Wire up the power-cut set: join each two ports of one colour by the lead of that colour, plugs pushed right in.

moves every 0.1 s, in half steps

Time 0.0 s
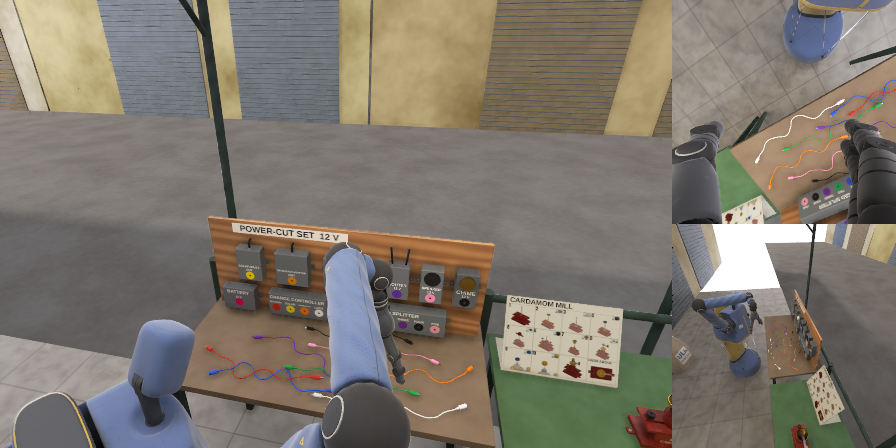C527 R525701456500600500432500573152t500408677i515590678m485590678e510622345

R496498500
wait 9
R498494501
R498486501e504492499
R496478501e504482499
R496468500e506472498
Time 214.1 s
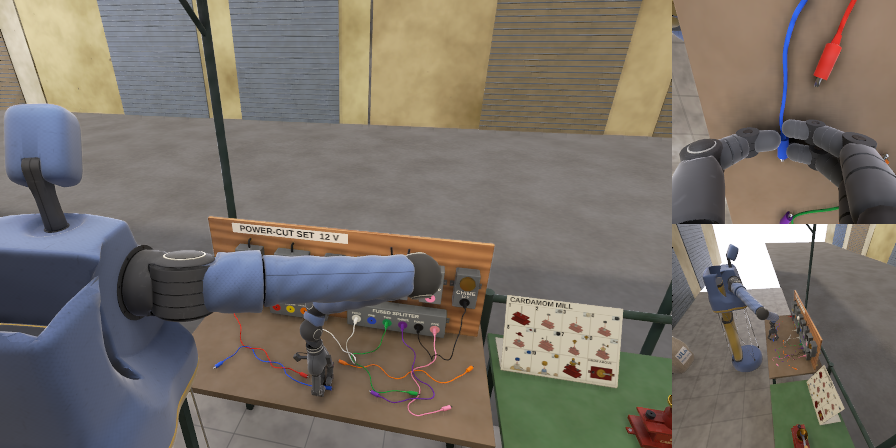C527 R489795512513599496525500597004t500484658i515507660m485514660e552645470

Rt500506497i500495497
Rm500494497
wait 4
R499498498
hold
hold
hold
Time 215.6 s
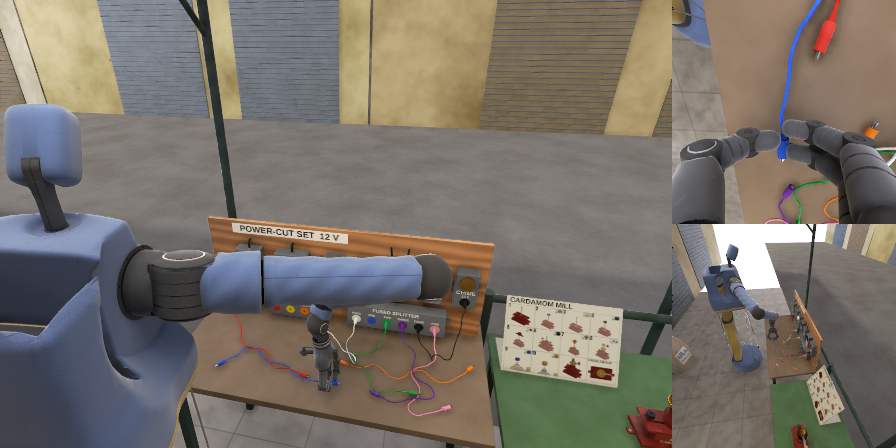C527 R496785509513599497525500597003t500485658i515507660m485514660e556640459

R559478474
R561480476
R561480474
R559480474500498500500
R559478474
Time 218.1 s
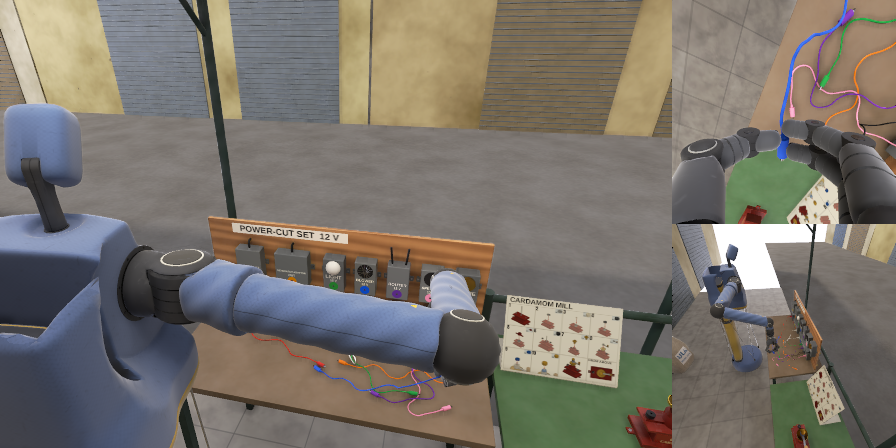C527 R586746480513599503484499599003t500485659i515506661m485514660e552620381

R552460486499486498500
R543468489499490498500t500507496m500493497
R523482493499494498500
hold
R497496499
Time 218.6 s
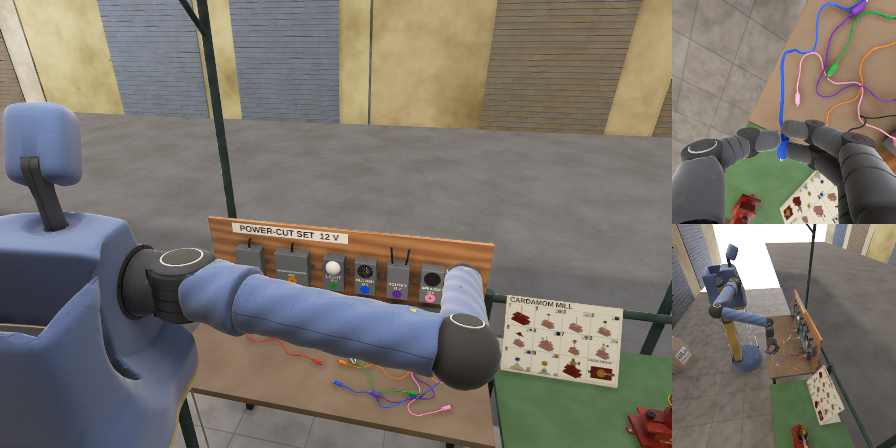C527 R594741478514599503478500598003t500485659i515506661m485514661e551620378

R497496499500500500500
R497496499
hold
hold
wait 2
R474498517500490500500
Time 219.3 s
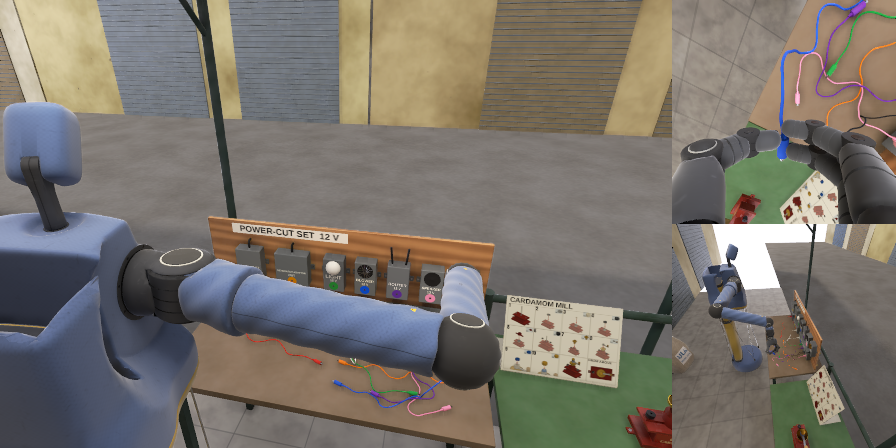C527 R594741478514599503478500598003t500485659i515506661m485514661e551620378

R449500535500480500500
R425502556500470500500
R411504568500462500500e514508542
R403506575500458500500e516510552
R404508577501458502500e518512555
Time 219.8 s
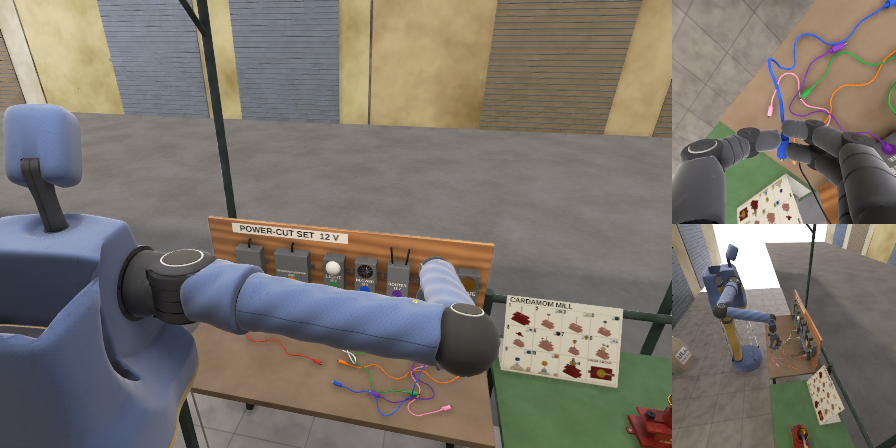C527 R575743494513599507451500587003t500485659i515506661m485514661e554620387

R406510576501458502500
R408512578501458502500
R408516578500458500500
R410520581500460500500
R417528583501462502500
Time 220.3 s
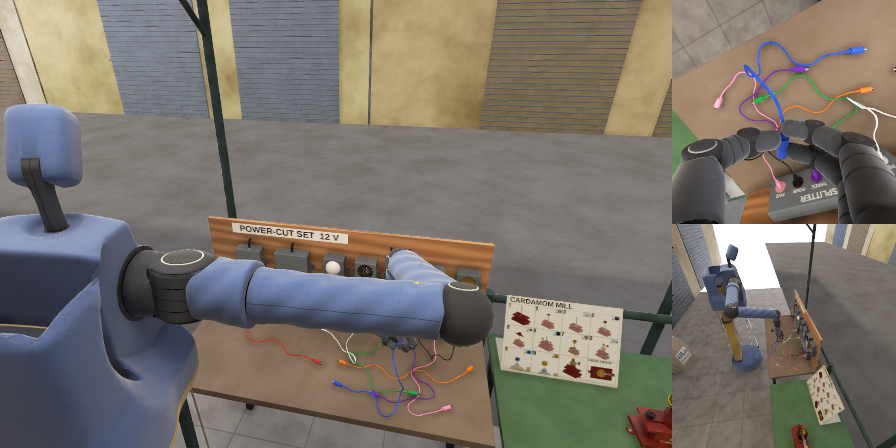C527 R550748516509599510421501562002t500485659i515506661m485514661e559623408

R425534586501464502500
R436544588503466501500
R445554589503470501500t500508496i500493496m500492496
R459566587500476500500t500509495
R472574587500480500500m500491496e492526611
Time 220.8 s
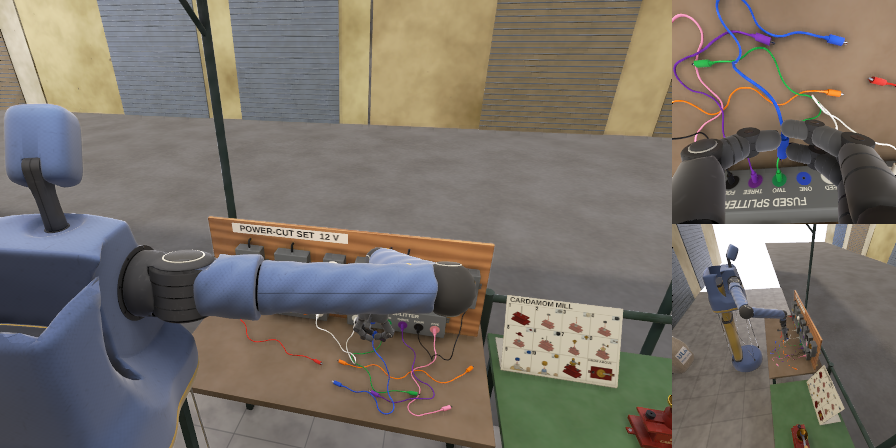C527 R534762540505599512407500536002t500485659i515506660m485514661e560630437

R484572584503484501500i500493496
R491560579504486499500
R495546562502492499500
R501530551502496499500
R505522545
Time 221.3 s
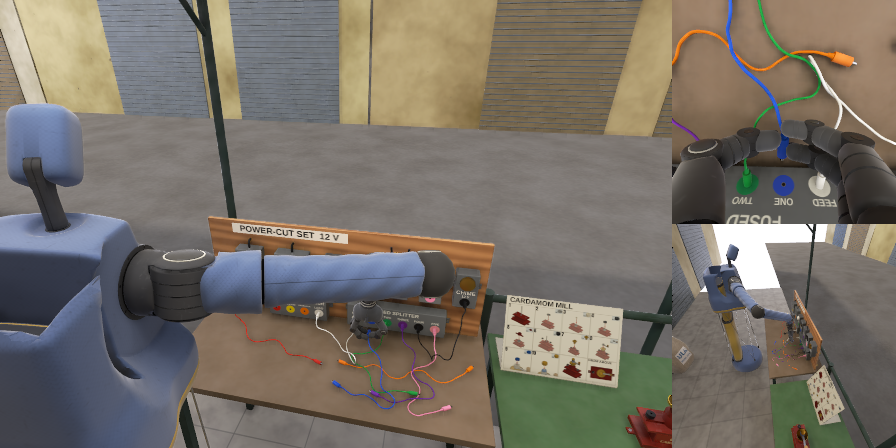C527 R532778560503599513403499525002t500485659i515506660m485513661e556637460

R507520545502498499500
R508516542m500492496
R505512539t500507496i500494497m500493496
R503506523
hold
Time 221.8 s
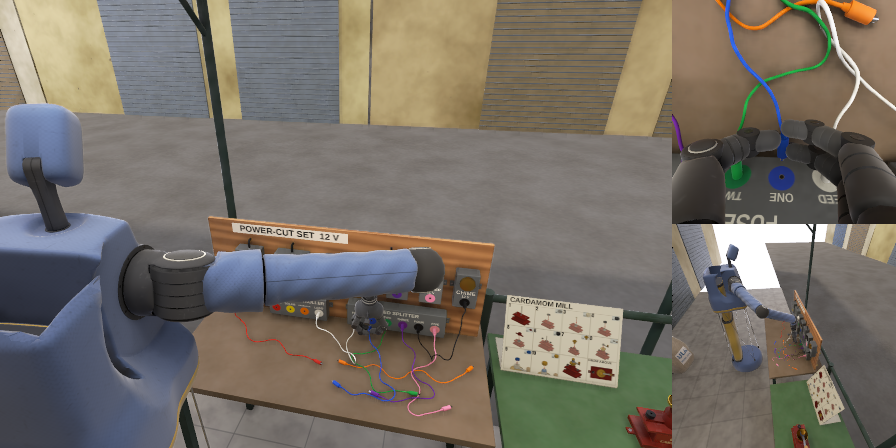C527 R534783571503599513403499524002t500485659i515506661m485513661e553640469

hold
hold
hold
hold
hold
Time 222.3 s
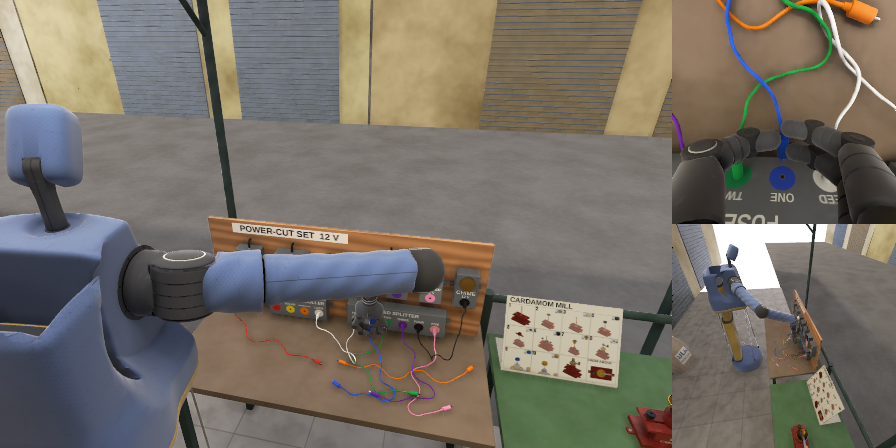C527 R534783571503599514403499524002t500485659i515506661m485513661e553640469

hold
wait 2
R497496499
R499496503e496500512
R500496506e496498512
R499496509
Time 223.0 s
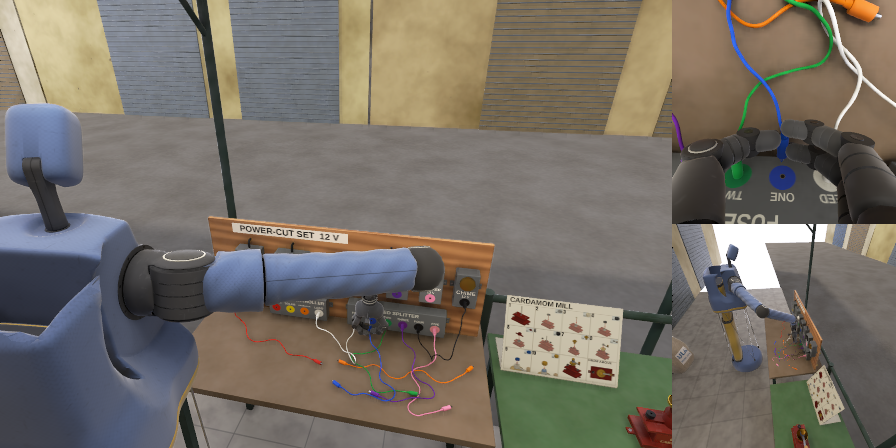C527 R534783572503599514403499524002t500485659i515506661m485513661e553640470

R499496509
R499496509
R499496509
R497496510499498498500
R497496510
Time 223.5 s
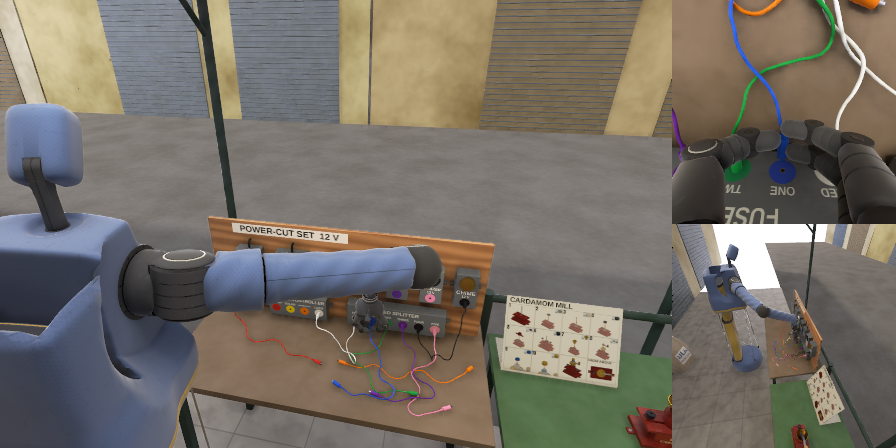C527 R535783574503599513403500524002t500485659i515505661m485513661e552640473

R499496509
R501496508
R501496508
R499496509
R500496511
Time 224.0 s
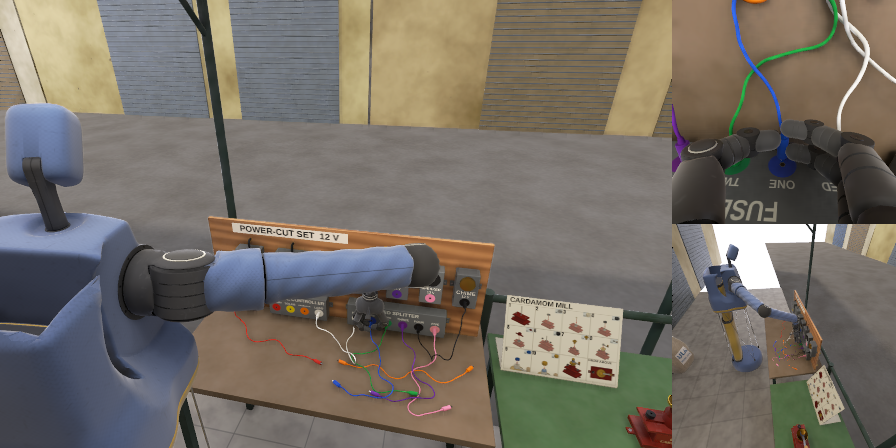C527 R535783577503599513403500524002t500485659i515505661m485513661e551641475

R500496511
R499496509
R499496509
R500496511
R499496496t500509495i500494496m500492496
